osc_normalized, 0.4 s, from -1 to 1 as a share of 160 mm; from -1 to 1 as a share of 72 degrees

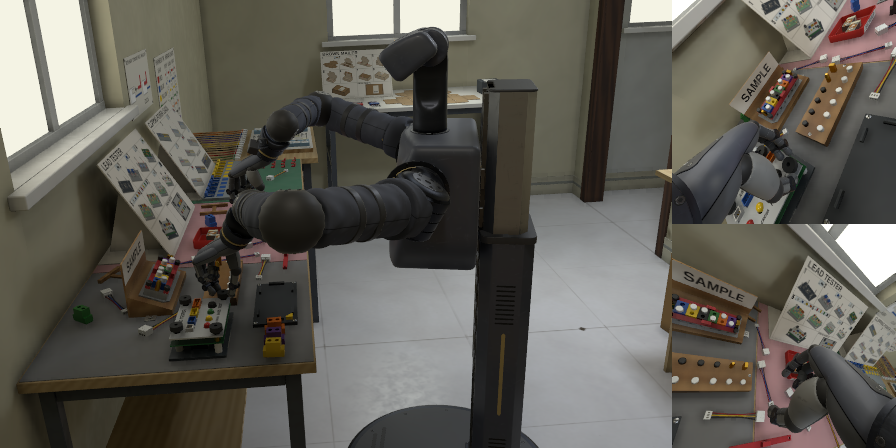R 486 -76 163, 0 0 -100, 97 -25 0, 29, tips 15 16 124, 15 78 125, 6 43 74, -10 40 66, -22 39 60. L 465 195 71, 0 0 -100, -95 32 1, 26, tips 16 -26 124, 24 -67 125, 7 -68 125, -10 -40 61, -22 -40 54. Base. Camera 10 1351 659, 17 -92 -35, -99 -17 -4

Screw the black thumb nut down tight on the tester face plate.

[0.000, 0.000, 0.000, 0.000, 0.000, 0.000, 0.39, 0.000, 0.000, 0.000, 0.000, 0.000, 0.000, 0.000, 0.000, 0.000, 0.000, 0.000, 0.000, 0.000, 0.000, 0.000, -0.001, 0.003, 0.012, -0.001, 0.001, 0.627, 0.44, 0.000, 0.000, 0.000, 0.000, 0.000, 0.000, 0.000, 0.000, 0.000, 0.000, 0.001, 0.009, 0.003, 0.005, 0.029, 0.000, 0.000, 0.000]
